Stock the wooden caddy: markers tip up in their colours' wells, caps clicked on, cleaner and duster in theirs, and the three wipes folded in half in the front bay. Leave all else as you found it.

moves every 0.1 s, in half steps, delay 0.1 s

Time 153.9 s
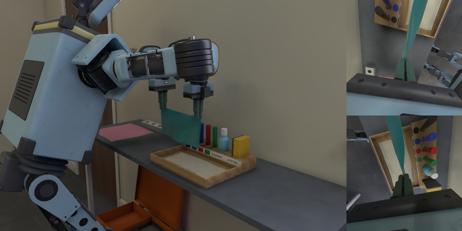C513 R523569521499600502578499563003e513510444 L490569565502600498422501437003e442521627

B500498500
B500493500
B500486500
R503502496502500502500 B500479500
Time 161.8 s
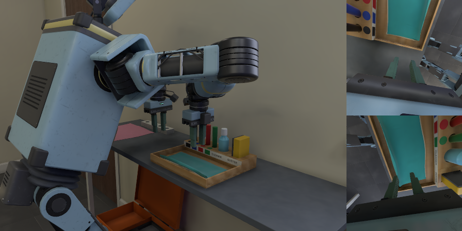C513 R521588503498600502578500563031e539509431 L485587547503600498422501437031e452532618

R485492574502500498500 L487490573
R483492572502500498505 L485492573500500500505
R483492572500500500500e517486587 L486490571
R486492571e512492582 L486490569
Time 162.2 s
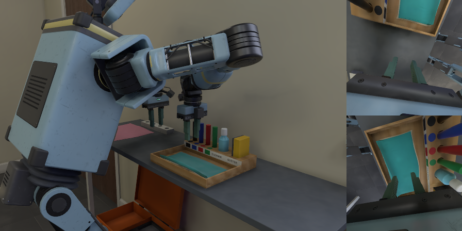C513 R516587519499600503578499562036e545501453 L482586563502600498422501437036e441530630

R488494561e504486568 L488492561
R490494549e501492553 L490496549
R493494535e501498537 L492496537
R495496524502500500503e497492526 L495494525502500500503
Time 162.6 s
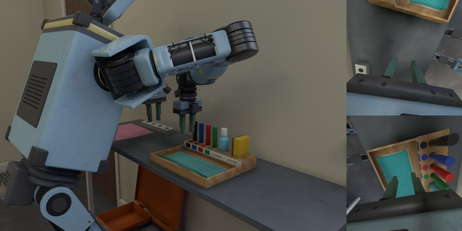C513 R513585533499600502578500563036e546499469 L479584576502600498422500437036e430529638

R498500512e497496516
R498502502500500500500e502504502
L502498500
hold
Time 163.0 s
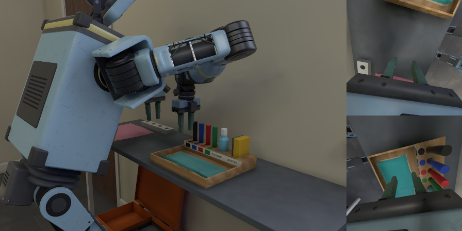C513 R512585536498600502578500562039e546499472 L478583579502600498422501437039e427528639

R500502500
hold
hold
hold
